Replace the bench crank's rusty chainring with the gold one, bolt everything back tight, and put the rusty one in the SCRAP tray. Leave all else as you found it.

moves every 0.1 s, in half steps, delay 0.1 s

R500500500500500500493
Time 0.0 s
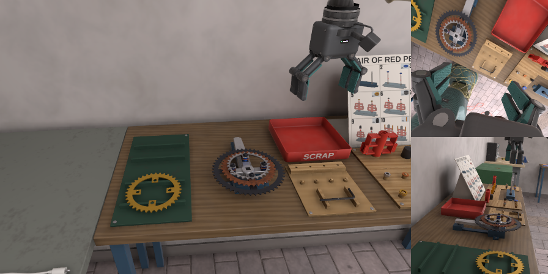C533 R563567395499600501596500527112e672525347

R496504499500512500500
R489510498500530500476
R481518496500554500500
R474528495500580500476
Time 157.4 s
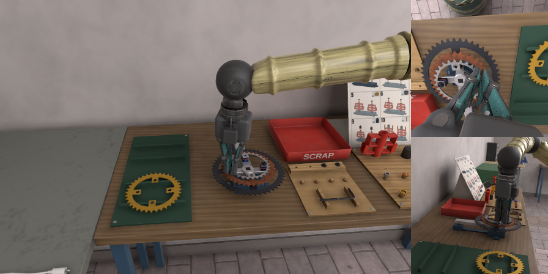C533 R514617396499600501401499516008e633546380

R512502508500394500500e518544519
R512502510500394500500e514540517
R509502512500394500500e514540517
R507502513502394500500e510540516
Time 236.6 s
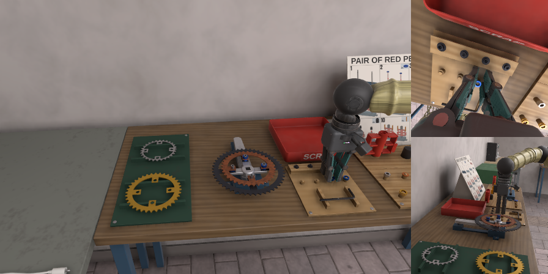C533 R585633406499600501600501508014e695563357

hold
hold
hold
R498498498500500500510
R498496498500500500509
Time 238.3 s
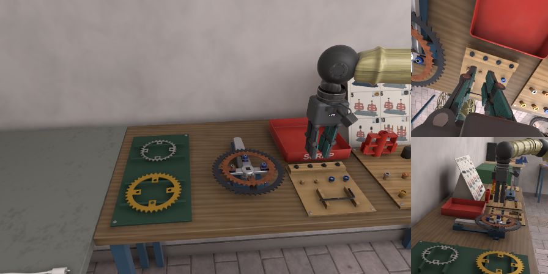C533 R569614408499600500600500508023e681551362

R383500517
R381502517
R381500517
R389500517
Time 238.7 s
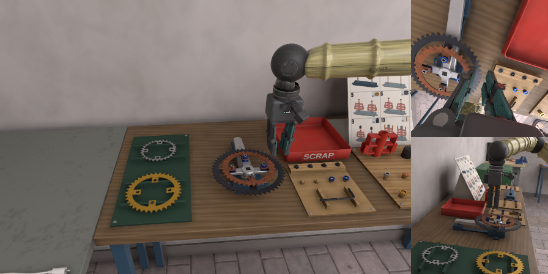C533 R543613412500600500600500509023e657546372

R417504514502500502500
R449506509
R478504505
hold
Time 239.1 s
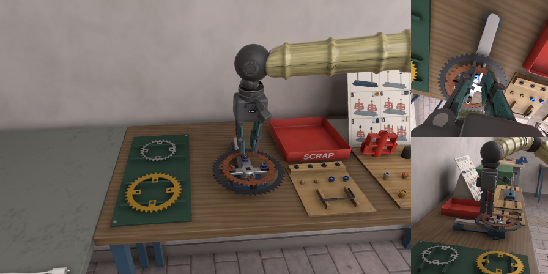C533 R525614415500600501600500508023e639545377

hold
hold
hold
hold
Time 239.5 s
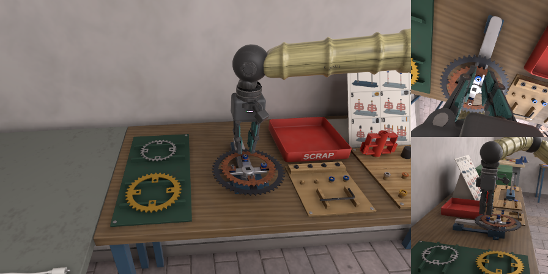C533 R524614415499600501600501509023e638545378

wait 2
R502510498
R502522498
R500526500
R500522500
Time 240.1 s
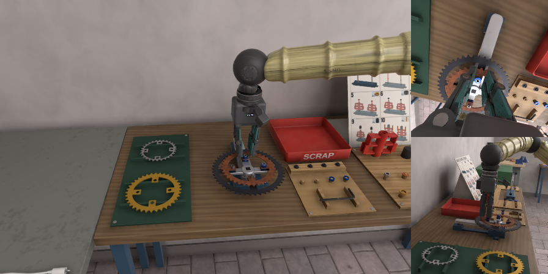C533 R525618415499600501600501509023e639545378

R500512500
R500504500
hold
R498500498500500500477
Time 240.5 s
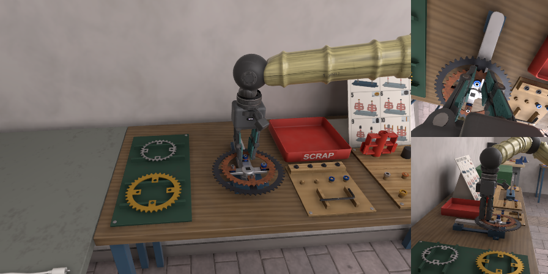C533 R525620415499600501600501509023e639547379

hold
hold
hold
hold
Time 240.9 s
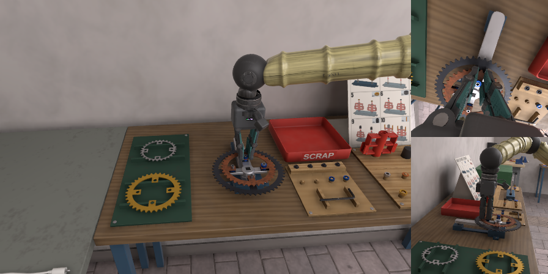C533 R524620415499600501600501509014e639547379

hold
R500490500
R502480500
R508472498
R520470496
R553480489
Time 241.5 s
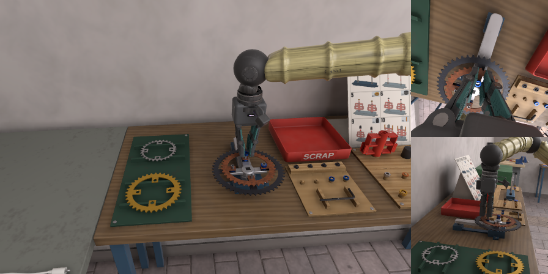C533 R525616415499600501600501509014e640545378

R586492482
R610500477
R617500475
R617498475
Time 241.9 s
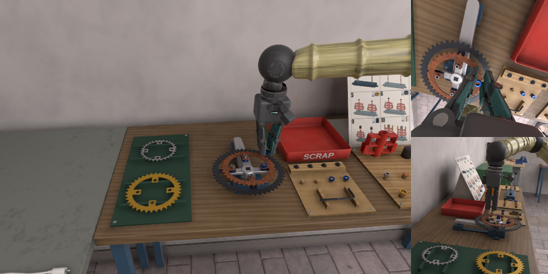C533 R542614411499600502600501508014e656546373

R617500475
R608504479
R588512481498500498500
R555536488
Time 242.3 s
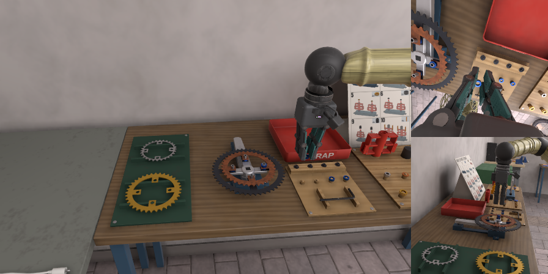C533 R567614406498600502600502508014e680551363

R525560495
R506568499
R500558498
R500534498
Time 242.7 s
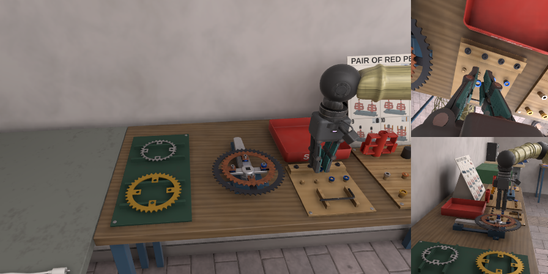C533 R575625405499600501600501509014e687557361

hold
hold
hold
hold
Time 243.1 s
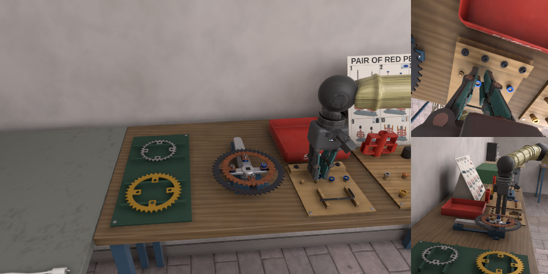C533 R575630405499600501600501508014e687559362

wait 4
R498502498
R498506498
R498508498
R500508500
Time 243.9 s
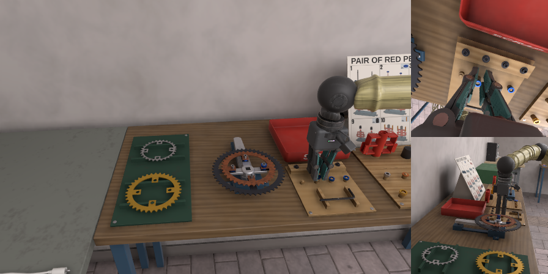C533 R575631404499600501600501508014e687559362

R500508500
R500510500
hold
R500502498
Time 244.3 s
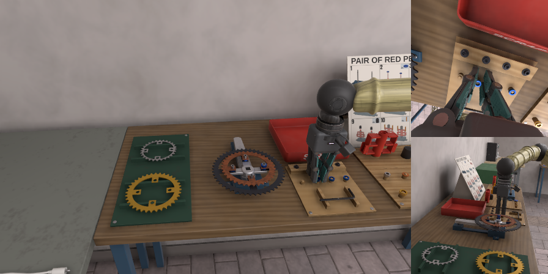C533 R575633405499600501600501508014e687559363

hold
R498500500
hold
hold
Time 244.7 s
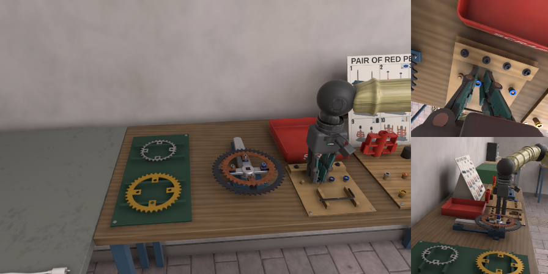C533 R575633405499600501600501508014e687559363

R500498498500500500510
R500498498500500500509
R500498500
R500494500
